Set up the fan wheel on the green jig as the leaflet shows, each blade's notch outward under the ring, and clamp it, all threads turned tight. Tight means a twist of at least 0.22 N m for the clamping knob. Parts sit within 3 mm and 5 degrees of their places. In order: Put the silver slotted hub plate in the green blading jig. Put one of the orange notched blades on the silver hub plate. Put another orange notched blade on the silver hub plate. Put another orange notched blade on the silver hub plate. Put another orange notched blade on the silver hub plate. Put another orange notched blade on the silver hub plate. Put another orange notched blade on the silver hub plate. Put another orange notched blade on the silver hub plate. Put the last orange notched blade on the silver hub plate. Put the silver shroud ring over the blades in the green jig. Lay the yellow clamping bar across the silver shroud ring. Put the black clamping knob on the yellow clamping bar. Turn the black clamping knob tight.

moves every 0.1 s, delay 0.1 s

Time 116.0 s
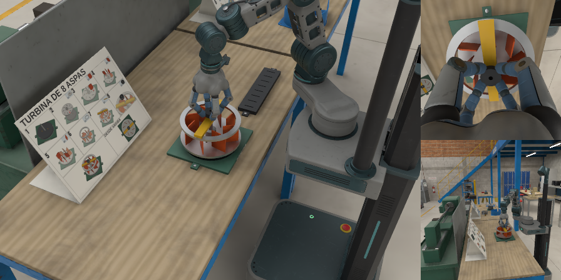C543 R495730537500600500515500401030t500475656i524500656m500524657r475500657e556640565

R500502500500560500500i462501475m502458471r541501472
R500502500500560500500i462501475m502458471r541501472
R499502500500560499500i462501475m502458470r541501472
R500502500500560500500i462501475m502458470r541501472
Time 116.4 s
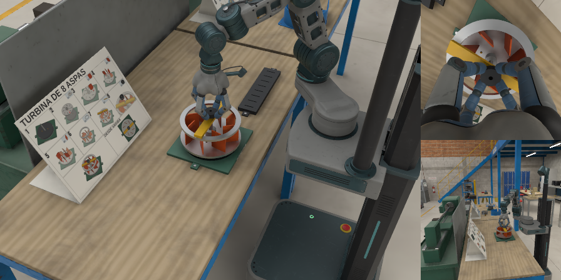C543 R494730537500600500434500425030t500475656i524500656m500524657r475500657e556641565

R500502500500560500500i462501475m502458471r541501472
R500502500499560500500i462501475m502458471r541501472
R500502500499560499500i462501475m502458470r541501472
R500502500500560499500i462501475m502458470r541501472e499504499
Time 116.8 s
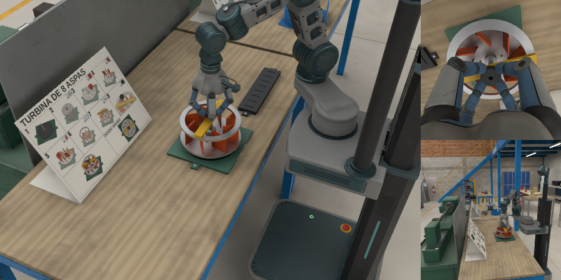C543 R494730537500600500400500503030t500475656i524500656m500524657r475500657e556640565

R500502500500560499500i462501475m502458470r541501472
R500502500500560500500i462501475m502458470r541501472
R500502500499560500500i462501475m502458470r541501472
R500502500499560500500i462501475m502458470r541501472
